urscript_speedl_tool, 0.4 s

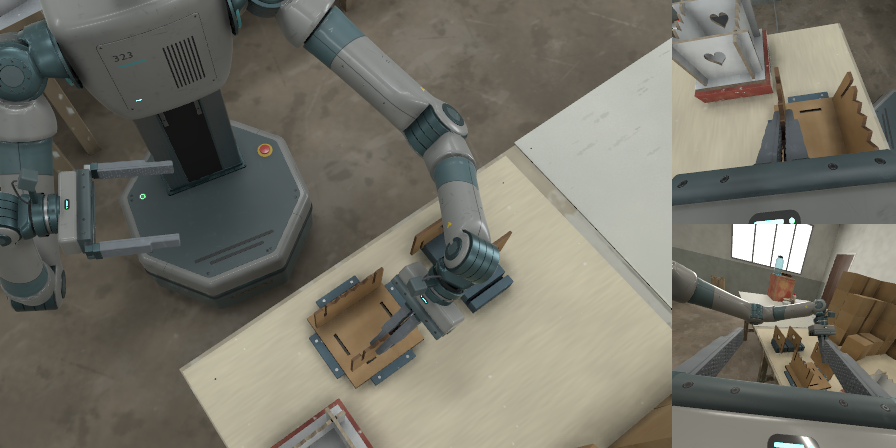R -275 956 451, 97 15 18, 19 -8 -98, 128. L 79 1187 271, -53 76 -38, -58 0 82, 6. Base. Camera 1298, 0 92 40, 100 0 0

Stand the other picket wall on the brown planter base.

speedl(in_tool([0.000, 0.000, 0.000, 0.00, 0.00, 0.00]), a=5) # right
rq_move(0) # right
speedl(in_tool([-0.008, 0.000, 0.013, 0.00, 0.00, 0.00]), a=5) # left
rq_move(255) # left
set_base([0.000, 0.000, 0.000])
